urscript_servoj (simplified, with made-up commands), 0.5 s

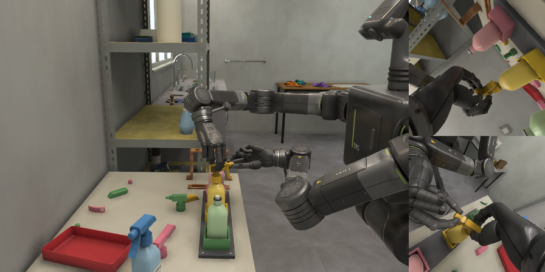R joints 87 40 -80 82 121 -87 -75, 464 -155 193, 0 -1 -100, -46 89 -1, 17, tips 14 30 125, 23 62 126, 5 62 125, -10 43 56, -22 42 51. L joints 54 -19 -96 88 -37 -102 -5, 408 -181 187, 84 54 -2, -54 84 0, 11, tips 14 -35 124, 24 -59 125, 6 -61 125, -10 -43 55, -22 -42 50. Torso joints 297. Base. Camera 481 855 564, 2 -97 -26, -100 -2 0
right: servoj([1.5233, 0.6997, -1.3907, 1.4231, 2.1055, -1.5248, -1.3087])
right: rq_move(211)
right: set_thumb([0.014, 0.030, 0.125])
right: set_index([0.023, 0.062, 0.126])
right: set_middle([0.005, 0.062, 0.125])
right: set_ring([-0.010, 0.043, 0.056])
right: set_little([-0.022, 0.042, 0.051])
left: servoj([0.9438, -0.3328, -1.6674, 1.5308, -0.6418, -1.7887, -0.0860])
left: rq_move(227)
left: set_thumb([0.014, -0.035, 0.124])
left: set_index([0.024, -0.059, 0.125])
left: set_middle([0.006, -0.061, 0.125])
left: set_ring([-0.010, -0.043, 0.055])
left: set_little([-0.022, -0.042, 0.050])
set_torso([0.297])
set_base([0.000, 0.000, 0.0000])

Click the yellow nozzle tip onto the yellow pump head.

right: servoj([1.5229, 0.7007, -1.3909, 1.4245, 2.1062, -1.5256, -1.3079])
right: rq_move(184)
right: set_thumb([0.015, 0.025, 0.125])
right: set_index([0.023, 0.068, 0.126])
right: set_middle([0.006, 0.067, 0.125])
right: set_ring([-0.010, 0.040, 0.062])
right: set_little([-0.021, 0.039, 0.057])
left: servoj([0.9449, -0.3311, -1.6666, 1.5299, -0.6412, -1.7876, -0.0860])
left: rq_move(191)
left: set_thumb([0.015, -0.027, 0.124])
left: set_index([0.024, -0.066, 0.125])
left: set_middle([0.006, -0.066, 0.125])
left: set_ring([-0.010, -0.040, 0.063])
left: set_little([-0.021, -0.039, 0.057])
set_base([0.000, 0.000, 0.0001])
